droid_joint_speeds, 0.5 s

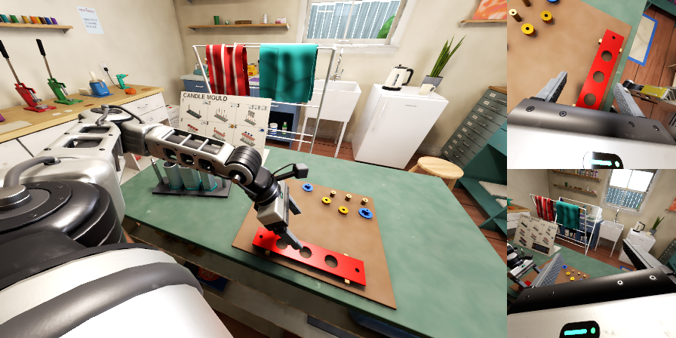R joints 53 57 -3 137 -102 64 3, 394 -161 457, 74 66 -7, 63 -66 40, 110. L joints 79 72 -94 137 -109 46 9, 359 141 96, 31 -51 -80, -86 -52 0, 86. Torso joints 435. Base. Head 41 38. Camera 105 57 461, 60 52 -61, 66 -75 0

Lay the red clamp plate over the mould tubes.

[0.02, 0.00, -0.01, -0.01, 0.00, 0.01, 0.00, 0.00, -0.06, -0.33, -0.11, -0.20, 0.02, -0.09, -0.24, 0.22, -0.003, 0.000, 0.000, 0.000, 0.00, 0.00]
